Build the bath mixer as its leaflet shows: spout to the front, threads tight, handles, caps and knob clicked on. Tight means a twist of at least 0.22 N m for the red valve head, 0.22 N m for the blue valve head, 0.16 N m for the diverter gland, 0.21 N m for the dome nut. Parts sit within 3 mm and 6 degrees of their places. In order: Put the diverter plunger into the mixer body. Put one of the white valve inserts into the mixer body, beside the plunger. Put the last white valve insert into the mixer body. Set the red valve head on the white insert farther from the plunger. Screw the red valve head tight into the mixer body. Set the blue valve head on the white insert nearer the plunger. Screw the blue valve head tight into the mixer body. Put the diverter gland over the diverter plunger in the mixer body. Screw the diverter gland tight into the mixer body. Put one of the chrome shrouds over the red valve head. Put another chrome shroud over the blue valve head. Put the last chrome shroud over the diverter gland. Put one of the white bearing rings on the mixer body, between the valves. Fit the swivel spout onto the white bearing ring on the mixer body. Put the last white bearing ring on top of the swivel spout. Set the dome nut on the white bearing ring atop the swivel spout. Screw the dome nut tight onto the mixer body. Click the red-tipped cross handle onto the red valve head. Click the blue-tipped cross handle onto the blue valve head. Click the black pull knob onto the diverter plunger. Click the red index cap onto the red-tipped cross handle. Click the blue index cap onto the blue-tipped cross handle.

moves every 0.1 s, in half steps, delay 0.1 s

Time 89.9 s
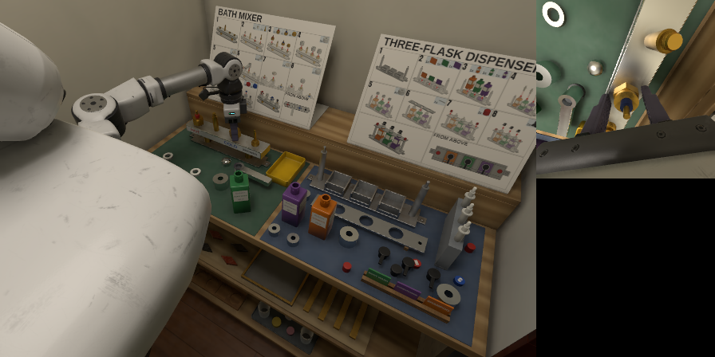C544 R466649457500600500480500598048e401592394

R498500501500380500500
R500500500500380500500
R500500500499382498500
R500498500499382498500
R498498501500380500500
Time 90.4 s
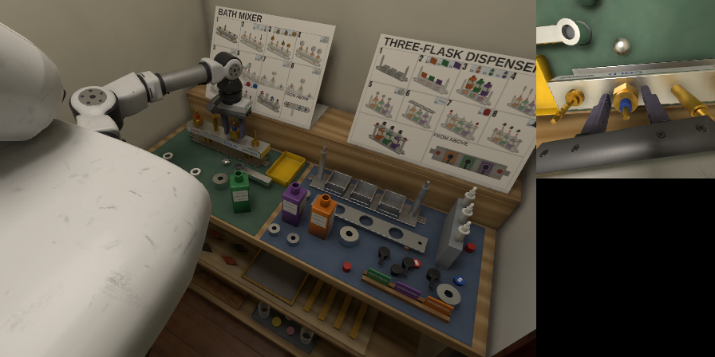C544 R466649457500600500404500528048e402588394

R500500500500380500500
R500500500500380500500
R499500498500380500500
R500500500500382500500e503490498
R500500500499382498500e498504501
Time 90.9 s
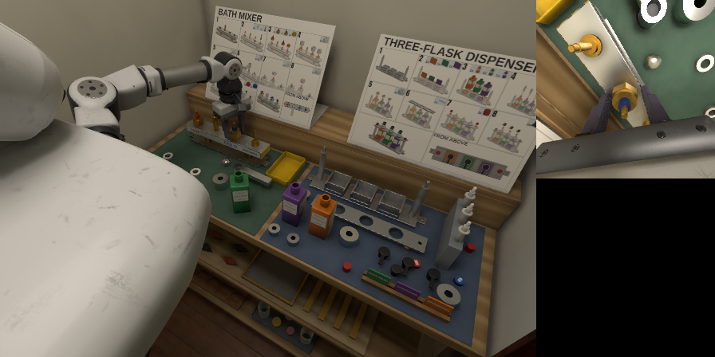C544 R466649457500600500432500427048e404582392

R500500500499388498475
R498500501500428500500
hold
R500500500500496500500
hold
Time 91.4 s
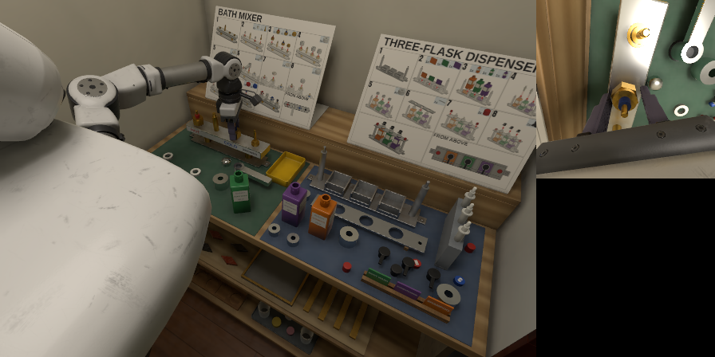C544 R466649457500600500489500401038e404581392

hold
hold
hold
R501500497500548500500
R501500497500596500500
R501500497500618500500
